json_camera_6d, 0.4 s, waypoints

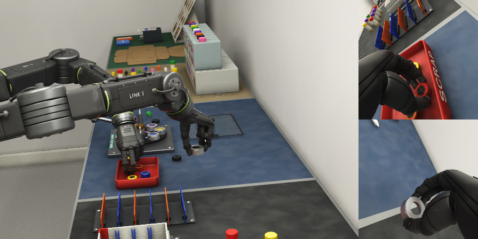R 41 69 1434, 7 95 29, 74 -25 63, 29, tips 13 19 105, 20 60 105, 4 59 105, -8 36 47, -18 35 43. L -137 131 1596, 7 95 29, -29 -26 92, 19, tips 12 -23 104, 20 -54 105, 4 -55 105, -9 -36 47, -18 -35 42. Base. Camera 604, -7 -95 -29
{"right": {"position": [0.041, 0.069, 1.434], "rotation": [-0.671, -0.171, 0.722, 0.738, -0.247, 0.628], "gripper": 0.029, "thumb": [0.013, 0.019, 0.105], "index": [0.020, 0.060, 0.105], "middle": [0.004, 0.059, 0.105], "ring": [-0.008, 0.036, 0.047], "little": [-0.018, 0.035, 0.043]}, "left": {"position": [-0.137, 0.131, 1.596], "rotation": [-0.954, 0.150, -0.261, -0.293, -0.262, 0.920], "gripper": 0.019, "thumb": [0.012, -0.023, 0.104], "index": [0.020, -0.054, 0.105], "middle": [0.004, -0.055, 0.105], "ring": [-0.009, -0.036, 0.047], "little": [-0.018, -0.035, 0.042]}, "base": [0.000, 0.000, 0.000]}

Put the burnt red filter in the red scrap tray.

{"right": {"position": [0.041, 0.069, 1.434], "rotation": [-0.671, -0.170, 0.722, 0.738, -0.246, 0.628], "gripper": 0.013, "thumb": [0.014, 0.038, 0.099], "index": [0.018, 0.049, 0.103], "middle": [0.004, 0.051, 0.103], "ring": [-0.009, 0.036, 0.047], "little": [-0.018, 0.034, 0.043]}, "left": {"position": [-0.139, 0.116, 1.593], "rotation": [-0.949, 0.154, -0.277, -0.309, -0.259, 0.915], "gripper": 0.025, "thumb": [0.013, -0.020, 0.104], "index": [0.020, -0.058, 0.105], "middle": [0.004, -0.059, 0.105], "ring": [-0.009, -0.035, 0.047], "little": [-0.018, -0.035, 0.042]}, "base": [0.000, 0.000, 0.000]}
